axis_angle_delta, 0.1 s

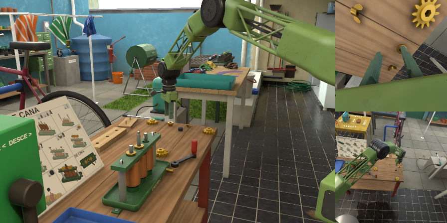R 1070 -231 63, -1 0 -100, 93 -36 -1, 48. Base. Camera 26 750 524, 70 -65 -29, -68 -73 0

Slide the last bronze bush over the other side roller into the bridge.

position: 1.8 -2.4 -1.3; rotation: 0.00 0.00 -1.00 1.5
base: 0.0 0.0 0.0
